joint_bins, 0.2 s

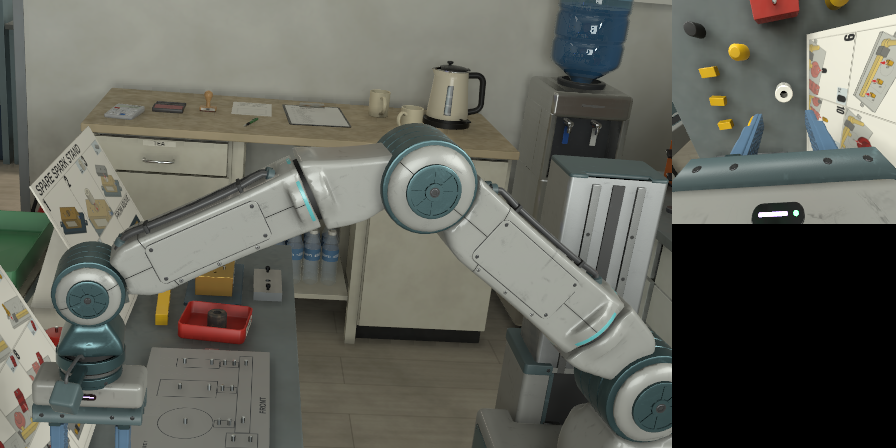R joints 83 45 1 72 -1 63 -84, 139 -622 138, 0 -1 -100, 3 -100 1, 52. Torso joints 490. Base. Camera 947 -444 734, -94 7 -34, 5 100 9

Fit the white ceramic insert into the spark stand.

128 138 128 135 128 111 128 121 128 128 128 128
